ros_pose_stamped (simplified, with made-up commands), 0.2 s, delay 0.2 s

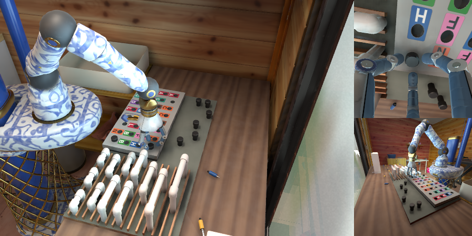R 443 -103 69, 0 0 -100, 58 82 0, 35, tips 0 -26 146, 22 13 146, -22 12 146. Base. Camera 540 -948 920, 0 76 -65, 100 0 1
pose: {position: {x: 0.4430, y: -0.1025, z: 0.0686}, orientation: {x: -0.302, y: -0.953, z: 0.002, w: 0.000}}
gripper: {position: 0.0348}
thumb: {thumb_x: 0.0000, thumb_y: -0.0256, thumb_z: 0.1459}
index: {index_x: 0.0223, index_y: 0.0126, index_z: 0.1461}
middle: {middle_x: -0.0218, middle_y: 0.0124, middle_z: 0.1461}
base: {forward: 0.0000, left: 0.0000, turn_left: 0.000}

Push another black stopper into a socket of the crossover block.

pose: {position: {x: 0.5073, y: -0.0780, z: 0.1049}, orientation: {x: -0.302, y: -0.953, z: 0.002, w: 0.000}}
gripper: {position: 0.0483}
thumb: {thumb_x: 0.0000, thumb_y: -0.0320, thumb_z: 0.1464}
index: {index_x: 0.0271, index_y: 0.0155, index_z: 0.1467}
middle: {middle_x: -0.0279, middle_y: 0.0161, middle_z: 0.1466}
base: {forward: -0.0001, left: -0.0001, turn_left: 0.000}
